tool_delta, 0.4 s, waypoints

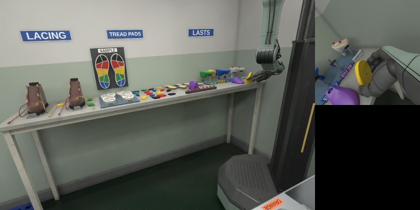R 809 259 1384, -61 50 62, 76 14 63, 61, tips 19 14 149, 31 96 150, 8 93 150, -13 48 80. Base. Camera 1111, -2 31 95, 100 7 0

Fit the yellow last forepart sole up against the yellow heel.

R500500500500500500480t503540491i498480497m499483495r500500495 B500500500
